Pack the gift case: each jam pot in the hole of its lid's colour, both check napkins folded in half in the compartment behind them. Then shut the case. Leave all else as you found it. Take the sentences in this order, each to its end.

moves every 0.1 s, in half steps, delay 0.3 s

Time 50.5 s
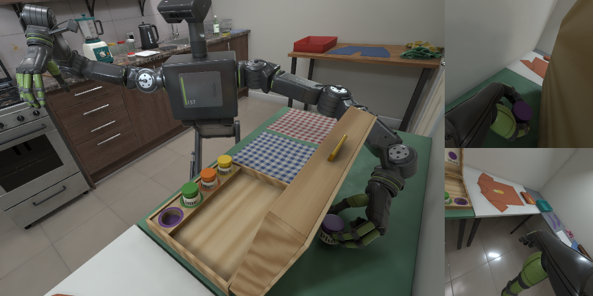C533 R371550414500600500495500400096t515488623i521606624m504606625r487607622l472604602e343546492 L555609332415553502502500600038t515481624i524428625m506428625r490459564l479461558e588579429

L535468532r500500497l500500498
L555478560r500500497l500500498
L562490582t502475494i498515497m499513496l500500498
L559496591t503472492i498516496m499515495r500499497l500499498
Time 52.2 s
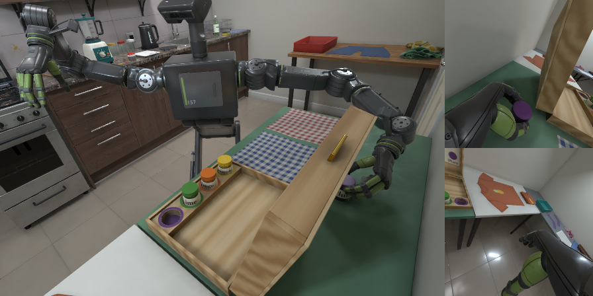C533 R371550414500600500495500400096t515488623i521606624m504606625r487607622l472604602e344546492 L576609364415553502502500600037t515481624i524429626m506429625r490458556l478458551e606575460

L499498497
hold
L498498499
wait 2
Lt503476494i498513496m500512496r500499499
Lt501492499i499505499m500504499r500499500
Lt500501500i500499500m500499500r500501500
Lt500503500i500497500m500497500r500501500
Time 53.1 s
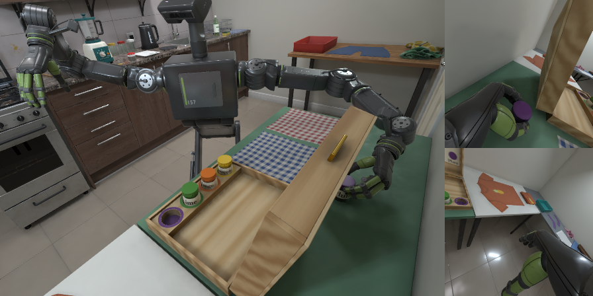C533 R371550414500600500495500400096t515488623i521606624m504606625r487607622l472604602e344546492 L576609364415553502502500600037t515481624i524429626m506429625r490458556l478458551e606575460

Lt500504500i500495500m500495500
Lt500513500i500485500m500485500r500501504l501502502
Li500488500m500487500l501503503
Lt500507500m500492500r500501507l500502506
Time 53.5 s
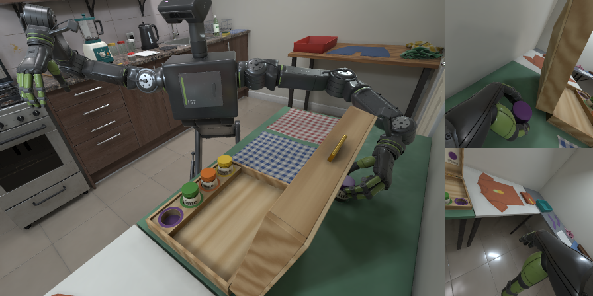C533 R371550414500600500495500400096t515488623i521606624m504606625r487607622l472604602e344546492 L576609364415553502502500600043t515484624i524426626m506427625r490458556l478458551e606575460

Lt501500500i500499500
Lt500498500r499500504l500500503
Lt500498500l501500502
L498498499500500494500r500500502
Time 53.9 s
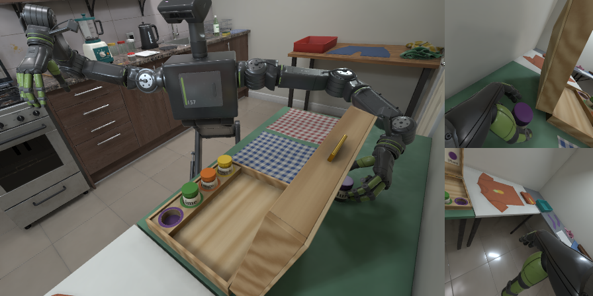C533 R371550414500600500495500400096t515488623i521606624m504606625r487607622l472604602e344546492 L576609364415553502502500600067t515495624i524413626m506414625r491460562l478461556e606575460

L498496499499500485500l500500502
L497494501498500476500l500500501
L496494501500500470500
L496494501499500466500
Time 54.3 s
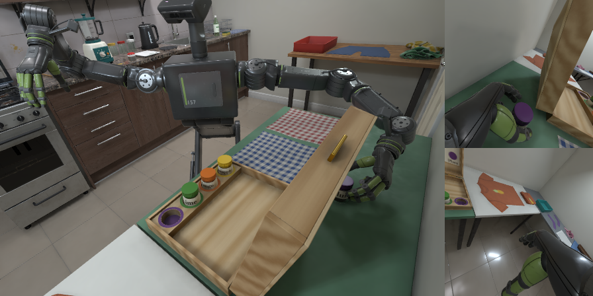C533 R371550414500600500495500400096t515488623i521606624m504606625r487607622l472604602e344546492 L576609364417556502502500600065t515493624i524414626m506414625r490460565l479461559e606574460

L496492501500500464500
L496492501498500463500
L494494498498500465500
L494494498499500466500
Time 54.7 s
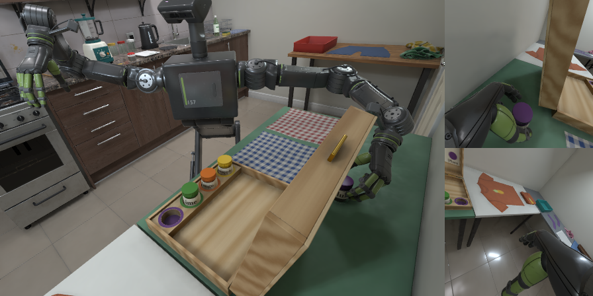C533 R371550414500600500495500400096t515488623i521606624m504606625r487607622l472604602e344546492 L576609364432573502502500600065t515493624i524414626m506414625r490460566l479461559e607571462

L494494500500500464500
L494494500500500464500
L494496500499502466500
L494496500499502466500
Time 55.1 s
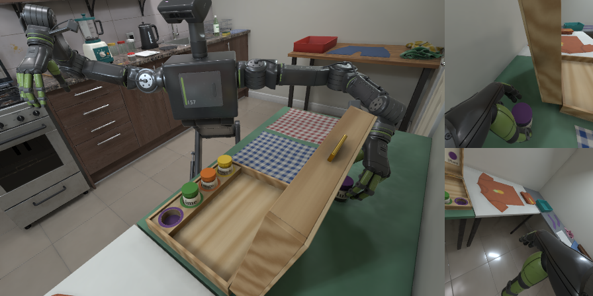C533 R371550414500600500495500400096t515488623i521606624m504606625r487607622l472604602e344546492 L575609364453588501502500600065t515493624i524414626m506414625r490460566l479461559e607570462

L494496500498500463500
L494498500499500466500
L496498501500500470500e498494487
L498498499500500477500
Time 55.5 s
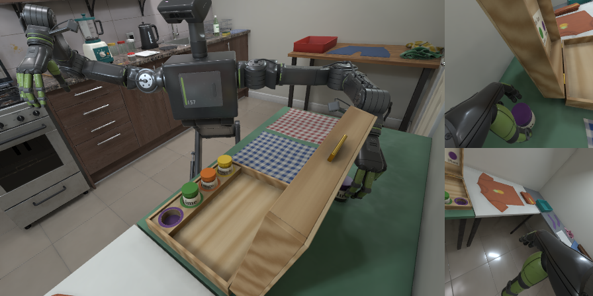C533 R371550414500600500495500400096t515488623i521606624m504606625r487607622l472604602e344546492 L575608364478597501502500600065t515493624i524414626m506414625r490460566l479461559e606569460

L498496499499500485500
L498500499499500491500
hold
hold
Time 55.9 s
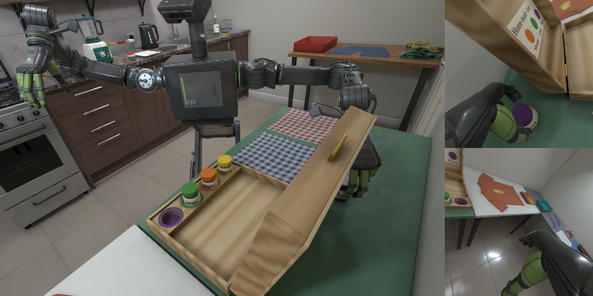C533 R371550414500600500495500400096t515488623i521606624m504606625r487607622l472604602e344546492 L575608364498600500502500600065t515493624i524414626m506414625r490460566l479461559e606569458

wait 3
L501500503
hold
L500500500
hold
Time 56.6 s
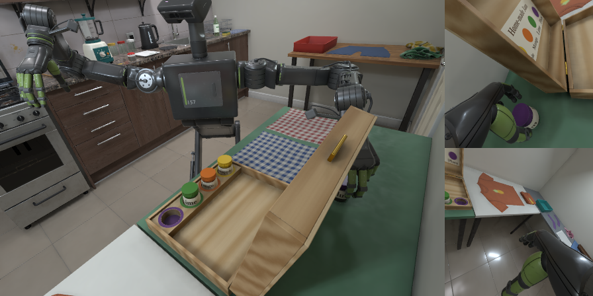C533 R371550414500600500495500400096t515488623i521606624m504606625r487607622l472604602e344546492 L575608364500600500502500600065t515493624i524414626m506414625r490460566l479461559e606569458

hold
Lt500495500i500504500m500505500
hold
Lt500495500m500505500
Lt500496500i500505500m500505500
Lt500496500m500505500
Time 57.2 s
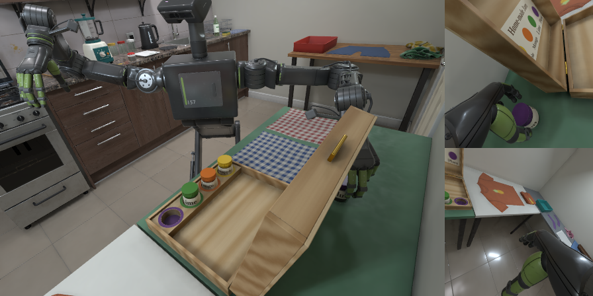C533 R371550414500600500495500400096t515488623i521606624m504606625r487607622l472604602e344546492 L575609364500600500502500600060t515491624i524416626m506416626r490460566l479461559e606569458

Lt500501500i500505500m500505500
Li500505500m500505500
Li500506500m500505500
Li500506500m500505500
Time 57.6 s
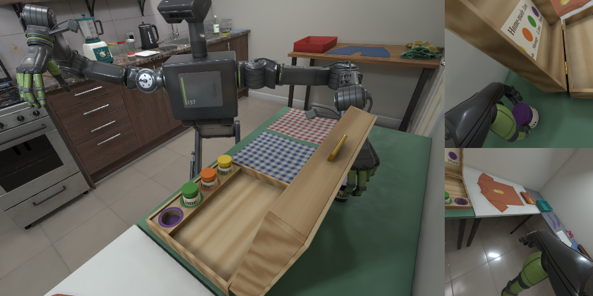C533 R371550414500600500495500400096t515488623i521606624m504606625r487607622l472604602e344546492 L575609364500600500502500600050t515487624i524421626m506422626r490460566l479461559e606569458

Li500506500m500505500
Li500506500m500505500
Li500507500m500506500
Li500501500m500506500
